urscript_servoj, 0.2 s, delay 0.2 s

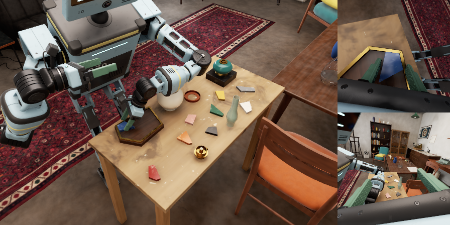R joints 90 40 -14 104 -56 73 -44, 470 -167 1260, 4 100 -7, 94 -2 34, 110. L joints 96 22 -88 117 -102 63 -19, 330 -63 823, -19 -49 -85, -93 36 0, 58. Torso joints 386. Base. Camera 1126 -442 1725, -56 45 -70, 62 78 0
servoj([1.5692, 0.6939, -0.2360, 1.8205, -0.9857, 1.2748, -0.7732]) # right
rq_move(0) # right
servoj([1.6722, 0.3792, -1.5421, 2.0380, -1.7814, 1.1005, -0.3275]) # left
rq_move(120) # left
set_torso([0.386])
set_base([0.000, 0.000, 0.0000])

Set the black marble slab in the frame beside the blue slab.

servoj([1.7031, 0.3983, -1.5213, 2.0596, -1.7919, 1.1160, -0.3111]) # left
rq_move(69) # left
